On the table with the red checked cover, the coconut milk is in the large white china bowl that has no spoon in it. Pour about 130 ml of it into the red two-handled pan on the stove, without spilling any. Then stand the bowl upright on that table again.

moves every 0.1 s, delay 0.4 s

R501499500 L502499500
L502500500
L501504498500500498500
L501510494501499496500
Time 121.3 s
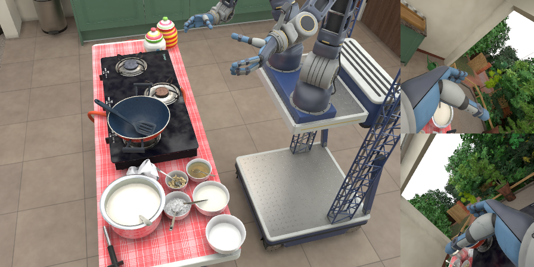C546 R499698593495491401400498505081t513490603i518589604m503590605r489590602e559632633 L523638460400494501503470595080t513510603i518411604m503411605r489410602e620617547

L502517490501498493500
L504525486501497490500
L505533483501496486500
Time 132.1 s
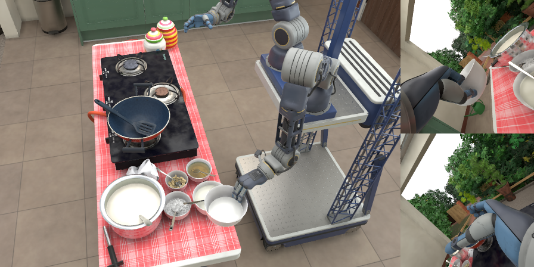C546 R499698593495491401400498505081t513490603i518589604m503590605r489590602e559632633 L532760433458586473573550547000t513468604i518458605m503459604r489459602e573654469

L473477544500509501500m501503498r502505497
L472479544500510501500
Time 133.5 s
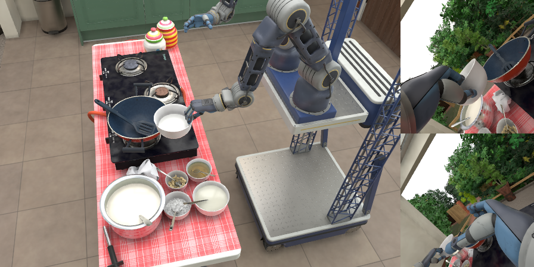C546 R499698593495491401400498505081t513490603i518589604m503590605r489590602e559632633 L490737501451587495586550508000t513468604i518458605m504458604r489459602e564633507

L485496513499503487500i498522487m500503499r501506497
L489496507499501486500
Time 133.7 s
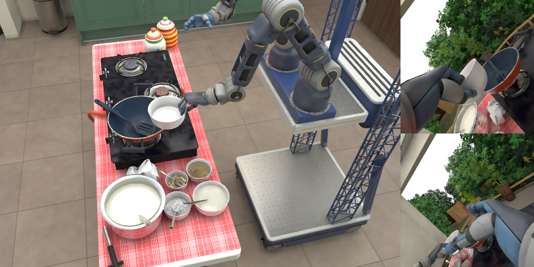C546 R499698593495491401400498505081t513490603i518589604m503590605r489590602e559632633 L485737512451587498587549502000t513468604i518458605m504458604r489459602e561634510

L490496505499501486500
L491496503499501486500
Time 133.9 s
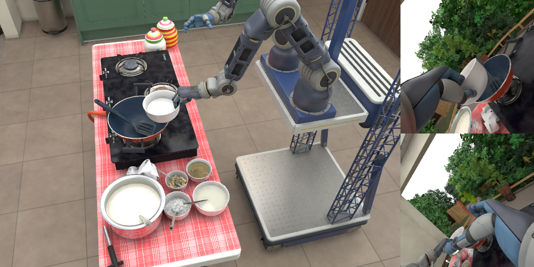C546 R499698593495491401400498505081t513490603i518589604m503590605r489590602e559632633 L479737519456590501590544498000t513468604i518458605m504458604r489458602e560634514

L492497502499500487500
L494497502499500489500
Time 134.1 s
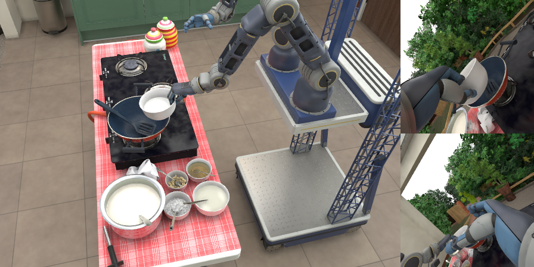C546 R499698593495491401400498505081t513490603i518589604m503590605r489590602e559632633 L476737522466594501594534496000t513468604i518458605m504458604r489458602e560633516

L495497501500500491500
L497497500500500493500
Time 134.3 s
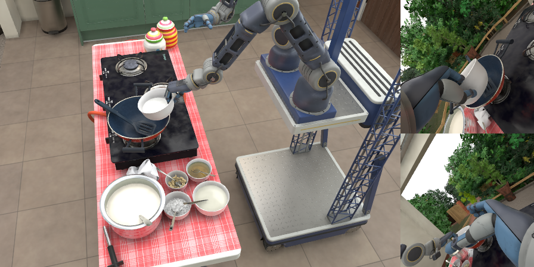C546 R499698593495491401400498505081t513490603i518589604m503590605r489590602e559632633 L474736523477597501597523495000t513468604i517458605m504458604r489458602e560633517

L498497500500500496500
Lr502507496
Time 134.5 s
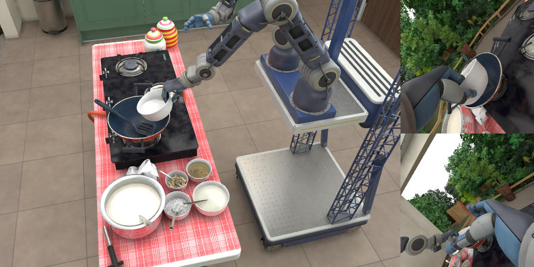C546 R499698593495491401400498505081t513490603i518589604m503590605r489590602e559632633 L472736524487599500599513495000t513468604i517458605m504458604r489458602e559634518

hold
hold
